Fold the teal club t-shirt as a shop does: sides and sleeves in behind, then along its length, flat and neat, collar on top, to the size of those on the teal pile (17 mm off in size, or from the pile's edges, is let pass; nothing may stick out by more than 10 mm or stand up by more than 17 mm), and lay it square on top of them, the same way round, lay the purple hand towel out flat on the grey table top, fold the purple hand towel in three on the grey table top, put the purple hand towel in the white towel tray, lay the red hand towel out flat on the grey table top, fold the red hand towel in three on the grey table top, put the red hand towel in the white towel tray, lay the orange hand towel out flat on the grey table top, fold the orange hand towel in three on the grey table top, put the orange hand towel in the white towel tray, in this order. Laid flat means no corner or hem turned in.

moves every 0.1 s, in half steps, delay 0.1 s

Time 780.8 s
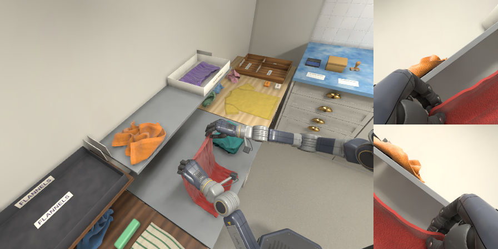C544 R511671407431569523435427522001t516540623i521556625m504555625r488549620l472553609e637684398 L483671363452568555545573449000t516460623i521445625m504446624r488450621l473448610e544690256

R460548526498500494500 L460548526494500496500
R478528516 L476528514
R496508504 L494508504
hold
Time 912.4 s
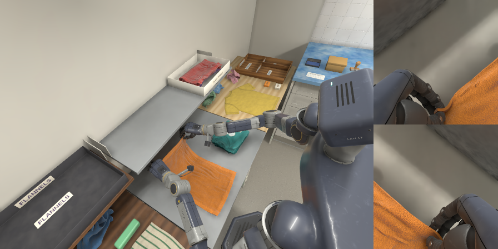C544 R477703435448584517420446527001t516541623i521557625m504556624r487552622l472554609e602677437 L444703385464584541556554437000t516459623i521444625m504444625r487449622l472447609e498686272

R462546526496500488500 L462546526492500492500
R464544524496500490500e450472506 L464544524492500492500
R468544520498500488500 L468544522490500494500
R472542518496500486500 L472542520490500492500
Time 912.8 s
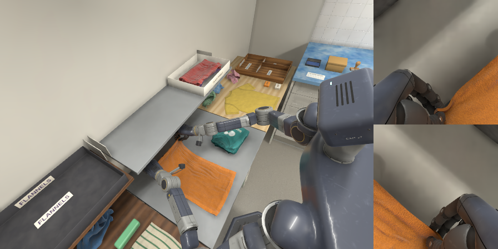C544 R469714441457589514416454528001t516541623i521557625m504556624r487552622l472554609e591671438 L435714390470589534559546433000t516459623i521444625m504444625r487449622l472447609e492681280

R474540516496500486500 L474542518490500490500
R476538516496500486500 L476538516488500490500
R478538514496500486500 L478536514488500492500
R480536514496500486500 L480536512490500492500
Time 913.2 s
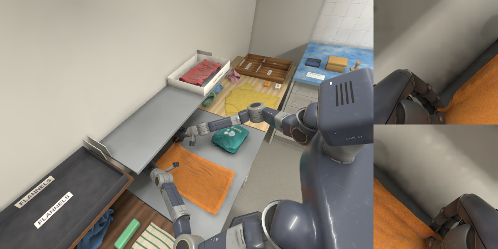C544 R463724444467594511411465529001t516540623i521557625m504556624r487552622l472554609e579664438 L430724394477594527562535430000t516459623i521445625m504444625r487449622l472447609e487674289

R482532512496500488500 L484532512490500492500
R490516508 L490518506
R500502500500500498500 L498504500498500498500t500490496
hold
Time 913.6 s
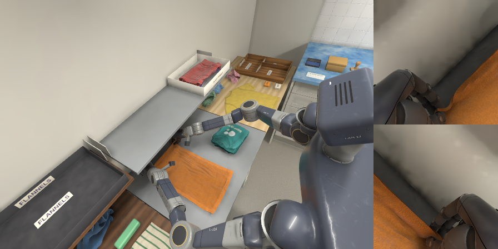C544 R460728446472596509409471530001t516540623i521557625m504556624r487552622l472554609e573659436 L427729396481596522563529428000t516459623i521445625m504444625r487449622l472447609e486670295

hold
hold
hold
R502502498
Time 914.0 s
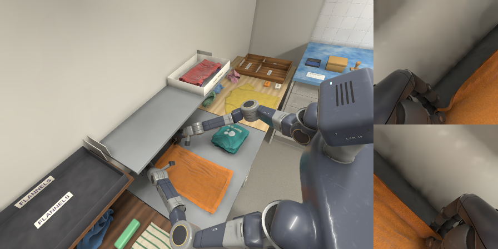C544 R460728446472596509409471530001t516540623i521557625m504556624r487552622l472554609e573659436 L427728396481596522563529428000t516459623i521445625m504444625r487449622l472447609e486670295

hold
hold
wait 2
R500506500498500498500 L500504500498500500500e496490512
R498512502498500496500 L498512502496500498500
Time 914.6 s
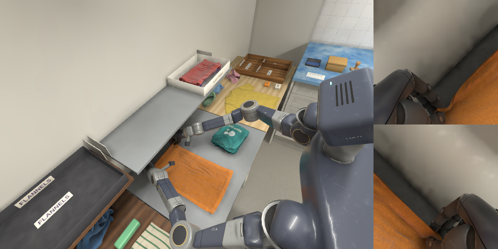C544 R460729446472596509409471530001t516540623i521557625m504556624r487552622l472554609e572659436 L427729396481596522563529428000t516459623i521445625m504444625r487449622l472447609e485670296

R496514502500500496500e474490488 L496514504
R498512502500500496500e476488490 L496514502498500498500
R500504500 L500506500498498498500
hold
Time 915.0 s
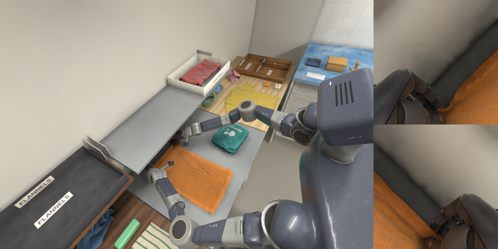C544 R459732447475597508408474530001t516540623i521557625m504556624r487552622l472554609e568657434 L426732397482596520564526428000t516459623i521445625m504444625r487449622l472447609e485669299

hold
hold
hold
L502500498
hold
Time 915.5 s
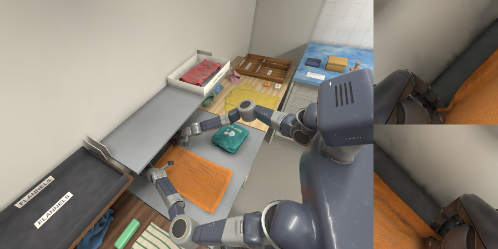C544 R459732447475597508408474530001t516540623i521557625m504556624r487552622l472554609e568657434 L426732397483597520564526428000t516459623i521445625m504444625r487449622l472447609e485669299

hold
hold
Rt501509497i500493498 L502498498t500491497i500506498m500503499r500499500l500499500
R502500498t500502499i500498499m500502500r500504500l500504500 L500498500t500498499i500501499m500499500r500495500l500495500
R500500500t499495501i500503500m500504501r500508500l501506500 L498498500t499506501i500496500m500496500r500492500l500491500
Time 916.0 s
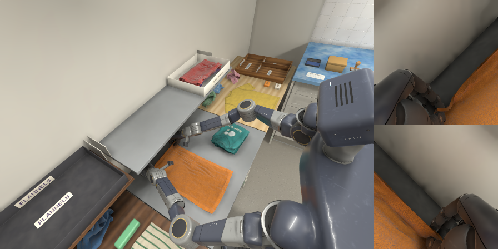C544 R459732447475597508408474530002t516540623i521557625m504557624r487554622l472556609e568657434 L425732397482597519564526428001t516460623i521444625m504443625r487446621l472444609e485669300

R500500502t499492501i500505500m500505501r500508499l500507500 L498500500t499508501i500495500m500495500r500492500l500493500
R498498504t499489501i500507500m500505501r500508500l500507500 L496498500t499511501i500492500m500494500r500491500l500492500
R496498504500500502500t500493501i500504501m500504501l500506500 L494496502502502502500t500507501i500495501r500494500
R496498504t500495500i500504500m500504500r500505500l500506500 L492496504t500505500i500495500m500496500r500494500l500494500
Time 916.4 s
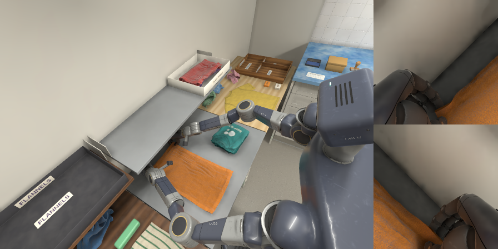C544 R458732449475596508408474530018t515530624i521563625m504562625r487563622l472564609e566657433 L424732397482596520564527428018t515469624i521437625m504437625r487437621l472436609e485668301

R494498506500500502500t500497500i500503500m500504500r500504500l500505500 L492498504502500502500t500504500i500497500m500496500r500496500l500495500
R494498506502500504500t500497500i500503500m500504500r500504500l500504500 L492498504i500497500r500496500l500496500
R496498506t500497500i500503500m500504500r500504500l500503500 L492498502502500502500t500504500i500496500m500496500r500496500l500496500
R498496504t500497500i500503500m500503500r500503500l500503500 L494498502l500497500
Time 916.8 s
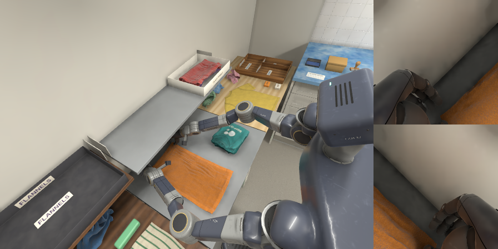C544 R456732451473596509409472530026t515526624i521567625m504568625r487569622l472570609e565658431 L421732398481596521563529428027t515474624i521432625m504432625r487431621l472430609e486668304

R500494500502500502500t500496500i500504500m500503500r500503500l500503500 L498496500502500502500t500504500i500496500m500496500r500497500l500496500
R502486498502502504500t500496500l500503500 L504486498504500504500
R506476496502500506500t500496500i500503500m500503500r500503500l500503500 L506476494504500504500t500503500i500497500m500497500r500497500l500497500
R510466494502500508500t500498500e518492516 L510468494506500504500e492494480
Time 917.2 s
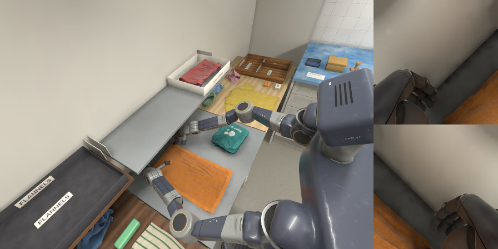C544 R455730451471595510410469530033t515522624i521571625m504571625r487571622l472573609e566657432 L420730399479595523563531429033t515477624i521429625m504429625r487429622l472426609e485668302

R512464492502500508500t500498500i500502500m500502500r500502500l500502500 L512462494506498504500t500502500i500498500m500498500r500498500l500498500
R516468486t500499500 L518466490504500504500
R524474482500500502500t500499500i500502500m500502500r500502500l500502500 L524474486t500502500i500499500r500499500
R534478476500500504500t500499500i500501500r500501500 L532478480502500502500l500499500
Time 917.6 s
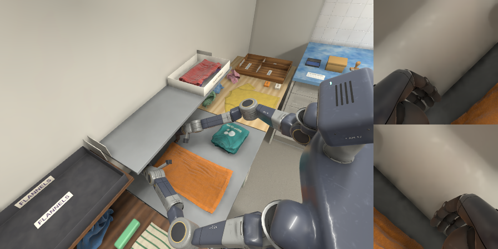C544 R459722449467594511411465530038t515521624i521573625m504573625r487574622l472576609e573658437 L424722396476594526562535430038t515479624i521427625m504427625r487427622l472425609e485668295

R542480470502500504500t500498500i500501500r500501500 L542480472t500502500i500499500m500499500r500498500l500498500
R550482466r500501500l500501500 L552484466502500502500
R550484464500500502500t500499500 L554484466e516528450
R532490476500500502500 L534490478502500500500e508514472
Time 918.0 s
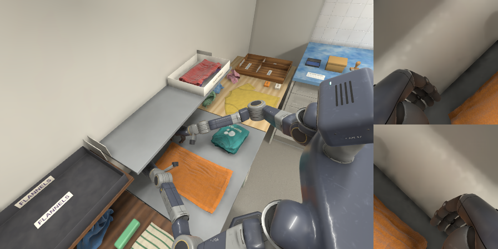C544 R468719442465593512412463530040t515519624i521574625m504574625r487575622l472577609e586665440 L433719390475593528561537431040t515481624i521426625m504426625r487425622l472423609e488675283

R512498492 Le502502494
hold
hold
hold
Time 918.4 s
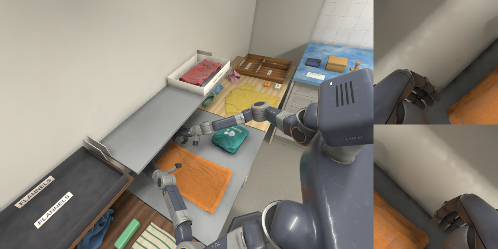C544 R469719442465593512412463530040t515519624i521574625m504574625r487575622l472577609e587666440 L434719390475593528562537431040t515481624i521426625m504426625r487425622l472423609e489676282

L504496498
R502496498
hold
hold
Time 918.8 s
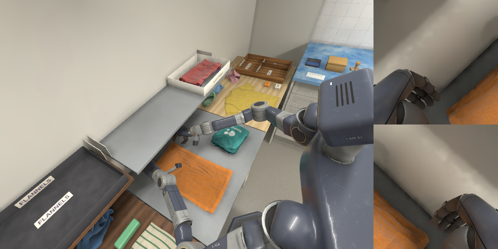C544 R469719442465593512412463529040t515519624i521574625m504574625r487575622l472577609e587665440 L435719390475593528562537431040t515481624i521426625m504426625r487425622l472423609e489676282

hold
hold
R534488476t500499500i500501500m500501500r500501500l500501500e526502506 L536490478i500499500m500499500
R566480452500500498500i500502500m500502500e554510510 L568482456498500500500t500501500i500498500m500498500r500499500l500499500
R578478442l500501500e562516506 L582478446
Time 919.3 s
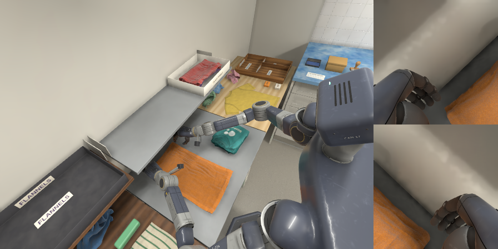C544 R476717437465593512412463529041t515519624i521575625m504575625r487576622l472577609e594666441 L441717385475593528562537431041t515481624i521425625m504425625r487425622l472423609e492679276

R578482442498500498500t500498500i500502500m500502500r500502500l500502500e558516502 L582480448498500498500t500502500i500498500m500498500r500498500l500498500
R576486446e556514500 L578486450i500499500
R574490448498500496500 L576492452498500496500t501502500i500499500
R572494448 L576494452e538518456
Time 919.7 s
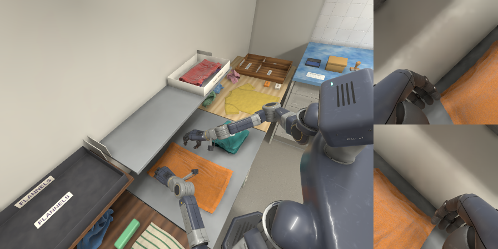C544 R494713424466593511411464530045t514517624i521577625m504577625r487577622l472579609e607670441 L461713373476593527562536430045t515483624i521423625m504423625r487423622l472421610e501686265

R574496448500500496500 L576496452496500498500
R574498448498500494500 L576498452494500496500
R572500450496500492500e540502494 L576500452492502494500
R572502452498500490500 L574504452492502492500
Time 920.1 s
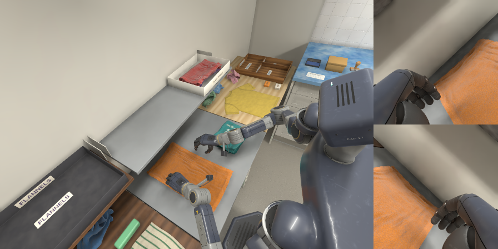C544 R508713414469595510410468530045t514517624i521577625m504577625r487577622l472579609e618674439 L475713364478595524563533429045t515483624i521423625m504423625r487423622l472421610e510689256

R572506452498500490500 L574506454492500492500e532502466
R570506452496498490500 L574508454492500492500e528498466
R570508454496498490500 L576510454492500492500e528496466
R570510454498500490500 L574512454492500494500e526492466
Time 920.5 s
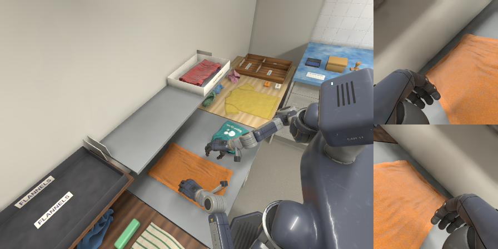C544 R526714403476597508408475531045t514517624i521577625m504577625r487577622l472579609e627674436 L493714353484597519564525428045t515483624i521423625m504423625r487423622l472421610e518689248

R568512454496500490500 L572512454492500494500
R566514454496500490500 L572516454492500492500
R566516454498500490500e524498492 L572518456492500492500
R566520454498500490500 L572520458492500494500e490468474
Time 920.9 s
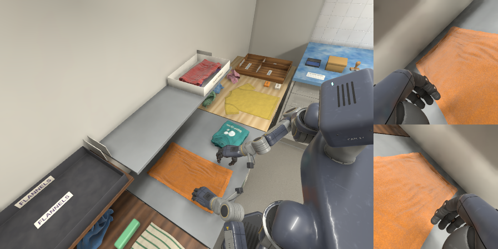C544 R539717394482598506407481531045t514517624i521577625m504577625r487577622l472579609e634675434 L507717344488598514566519427045t515483624i521423625m504423625r487423622l472421610e523686240

R562520460496500490500 L566520460492500494500e466460482
R538512474 L540514476e474474492
L514504492
L502500498
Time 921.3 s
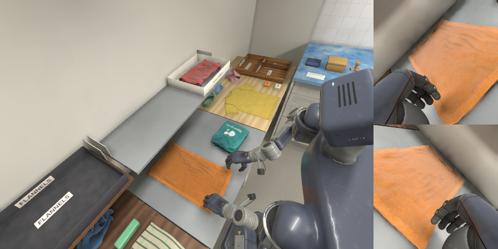C544 R548720388486599504406486531045t514517624i521577625m504577625r487577622l472579609e637674433 L516720339490599511566515426045t515483624i521423625m504423625r487423622l472421610e518680237

hold
hold
hold
R502502500
hold
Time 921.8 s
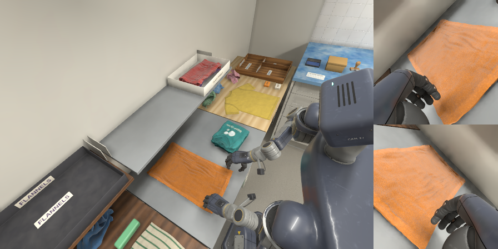C544 R548720388487599504406486531045t514517624i521577625m504577625r487577622l472579609e637674433 L516720339490599511566515426045t515483624i521423625m504423625r487423622l472421610e518680237

R500502500
hold
hold
hold
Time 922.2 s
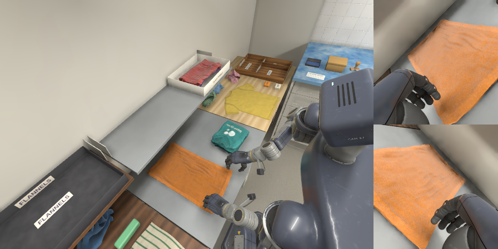C544 R547721388487599504406486531045t514517624i521577625m504577625r487577622l472579609e637674433 L516720339490599511566515426045t515483624i521423625m504423625r487423622l472421610e518680237

R484524506500500498500 L486524512496500498500
R468548514498500494500 L472550522494500496500
R468550514498500492500 L472552522496500494500
R478540510498500494500 L480540514496500496500
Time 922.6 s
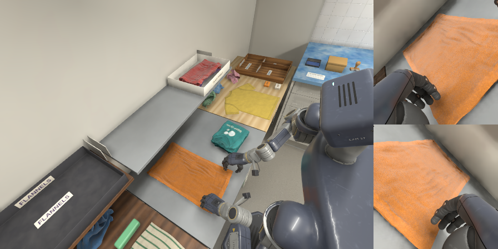C544 R542729391491600503406490531045t514517624i521577625m504577625r487577622l472579609e632677432 L512729342493599508566510426045t515483624i521423625m504423625r487423622l472421610e517683241

R490532504 L492530506
R500524500 L502524502
R504516498 L502518498500500500500
R502510500 L500510498
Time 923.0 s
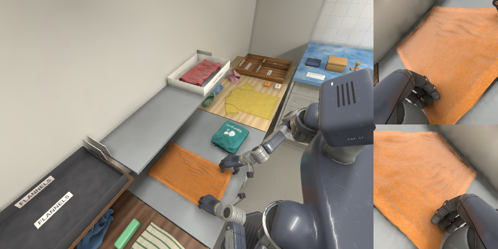C544 R541734391492600503406491532045t514517624i521577625m504577625r487577622l472579609e632679432 L511734343494600507566509426046t515484624i521423625m504423625r487423622l472421610e517684242

R500508500t501499500
hold
hold
Rr500497500l500497500 Lr500503500l501503500
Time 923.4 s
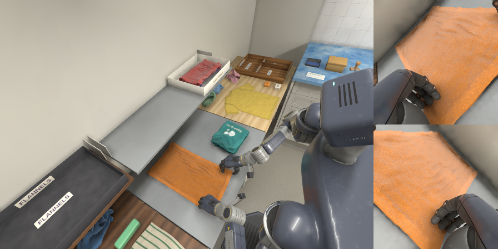C544 R541734391492600502405492531045t514517624i521577625m504577625r487577622l472579609e631679432 L511734343495600506566508426045t515483624i521423625m504423625r487423622l472421610e517684242

Rt502505500i500497500m500498500r500494500l500494500 L500506498t500493500i500504500m500501500r500505500l501505500
Rt502512499i499494499m501497499 Lt501486498i500507499m500503499
Rt502518497i499491499m501495499 Lt501480496i500510498m500505499r500503500l500503500
Rt502519497i500491499m500495499r500498500l500498500 Lt501483496i500508498m500506499r500503500l500503500
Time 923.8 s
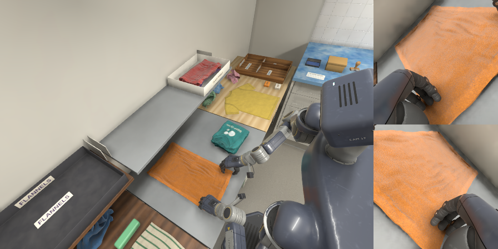C544 R541735391492600502405492531032t515526623i521571625m504574625r487572622l472574609e631679432 L511735343495600506566508426029t516472622i521430624m504426624r487428622l473426610e517684242

Rt501513497i500493499m500494499r500496500l500496500 L498502500t501490498i500507499m500505500r500504500l500504500
Rt500504500m500495500r500495500l500495500 Lt500499501i500503500m500504500r500505500l500505500
Rt500498501i500498500r500495500l501495500 Lt499504502i500501501m500502501
Rt500494502i500500501r500496500l501496500 Lt499506502m500502501r500504500l500504500
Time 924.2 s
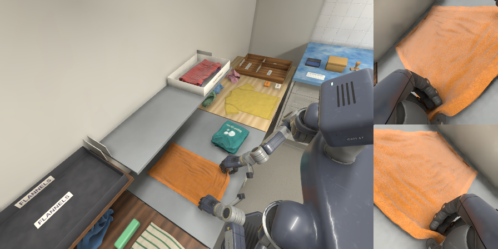C544 R541735391491600503406491532016t516535622i521565624m504568624r487566622l472568609e631679431 L510735343494600507566509426018t516466622i521434624m504431624r487433622l473431610e517684242

Rt500494502m500499501r500496500l500497500 Lt499505502i500500501r500503500l500503500
Rl500498500 Lt500504501
Rt499495502i500502501m500500501r500501500l500501500 Lt500504501i500498500m499500500r501500500l500499500
Rt499493502i500504501m500502501r500505500l500504500 Lt500507501i500496500m500499500r500496500l500496500
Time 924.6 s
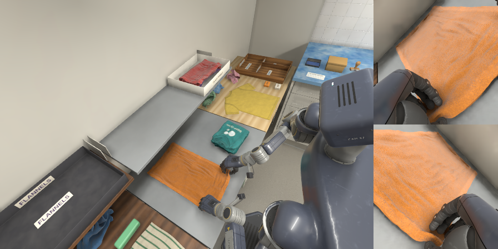C544 R541735391491600503406491532019t516533623i521565625m504567625r487563622l472566609e632679431 L510735343494600507566509426020t515468623i521435625m504432625r487436622l473433610e517684242

Rt499491502i500505501m500503501r500507500l500507500 Lt500508502i500495501m500498501r500494500l500494500
Rt499491501r500506500 Lt500508502
Rt499490501i500503500m500503500 Lt499509502i500497501m500498501r500497500
Rt499489501i501503499 Lt499509501
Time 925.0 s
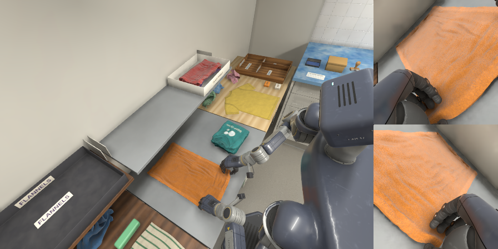C544 R541735391491600503406491532026t515529623i521570626m504570625r487571622l472572609e631679431 L510735343494600507566509426027t515472624i521430626m504430626r487430622l473428610e517684242

Rt500489501 Lt499509501
R504504500t500494501i500501500r500497500l500497500 Lt500504501i500501500m500501500r500504500l500503500
Rt500504500i500496500m500499500r500494500l500495500 Lt500496500i500504499m500502499r500507500l500506500
Rt501512498i499492499m500496499 Lt501489498i500507499m500504499
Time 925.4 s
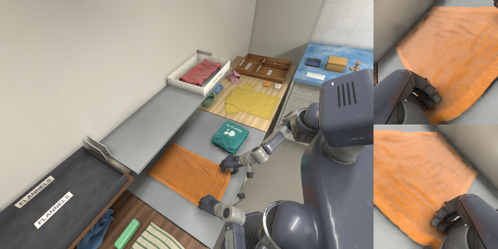C544 R541735391491600503406491532029t515526623i521571625m504571625r487568622l472570609e631679431 L510734343494600507566509426028t515473624i521431625m504430625r487433622l472430610e517684242

Rt501517496i499490498m500495499 Lt501484496i500509498m500505499
Ri500492498m500496499l500498500 Lt501486496i500507498m500504499l500502500
Rt501509498i500494499m500496500r500498500l500497500 Lt501491497i500506498m500504499r500502500l500503500
Rr500497500 Lt500497500
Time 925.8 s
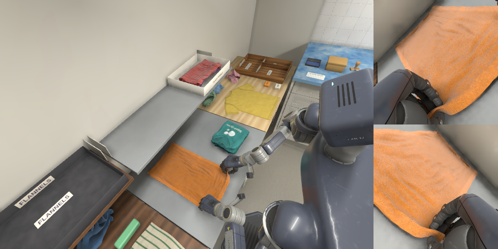C544 R541735391491600503406491532007t516542620i521561623m504566624r487565622l472567610e632679431 L510735343494600507566509426007t516458620i521438624m504435624r487437622l472435610e517684242

Ri500496500m500497500r500497500l500497500 Lt500501501i500502500r500502500
Rt500500501i500497500r500497500l500497500 Lt500503502i500501501m500501501r500502500l500501500
Rt500503499i500496499m500497500r500497500l500497500 Lt500497499i500504500m500502500r500502500l500502500
Rt500503499m500497500r500497500l500497500 Lt500495499m500503500r500502500
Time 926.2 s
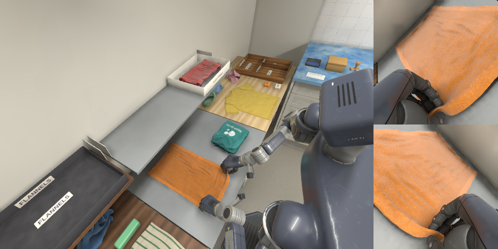C544 R541735391491600503406491532005t516542621i521560624m504563624r487561622l472563610e632679431 L510735343494600507566509426007t516460622i521439624m504436624r487439622l472437610e517684242

Rt500506498i500494499m500496500 Lt500492497i500506498m500504499r500502500l500502500
Rt500507498 Lt501492497i499506498m500504499r500502500l500502500
Ri500493498r500499500l500499500 Li499507498m500504499
Rt500508497i499493498m500496499r500498500l500498500
Rt500509497i499492498 Lt501492497r500501500l500501500
Rr500498500
